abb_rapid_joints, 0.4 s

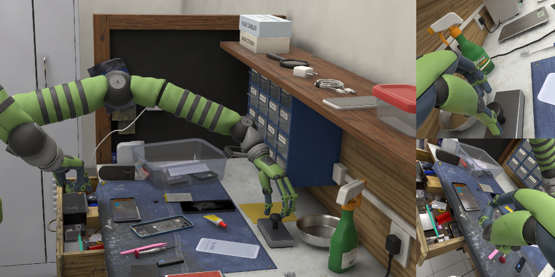R joints -71 47 -33 112 -91 -40 61, 399 254 144, 0 17 -99, 0 99 17, 0, tips 35 91 109, 30 119 143, 5 30 68. L joints 50 56 26 49 18 43 -81, 760 655 73, 26 -9 -96, -90 33 -27, 56, tips 15 -6 146, 23 -77 144, 6 -76 144. Torso joints 472. Camera 1388 -748 759, -49 81 -30, 85 53 3
T_ROB_R: MoveAbsJ [-70.7,47.2,-32.9,111.7,-90.8,-39.6,61.5], vmax, fine, tool0;
T_ROB_R: g_MoveTo 0.0;
T_ROB_R: Set_thumb [34.9,91.4,108.5];
T_ROB_R: Set_index [29.8,118.6,143.4];
T_ROB_R: Set_middle [5.4,30.2,68.0];
T_ROB_L: MoveAbsJ [50.2,55.7,25.5,48.8,17.6,42.8,-80.6], vmax, fine, tool0;
T_ROB_L: g_MoveTo 55.8;
T_ROB_L: Set_thumb [14.9,-5.8,145.7];
T_ROB_L: Set_index [22.9,-76.6,143.6];
T_ROB_L: Set_middle [6.1,-76.5,143.6];
Set_torso [472.4];

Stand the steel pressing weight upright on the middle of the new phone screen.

T_ROB_R: Set_thumb [34.8,91.4,108.5];
T_ROB_R: Set_index [29.7,118.6,143.4];
T_ROB_R: Set_middle [5.5,30.3,67.7];
T_ROB_L: MoveAbsJ [50.8,57.7,26.1,48.8,17.8,41.5,-82.4], vmax, fine, tool0;
T_ROB_L: Set_thumb [15.4,-5.5,145.5];
T_ROB_L: Set_index [22.9,-76.6,143.5];
T_ROB_L: Set_middle [6.0,-76.9,143.5];
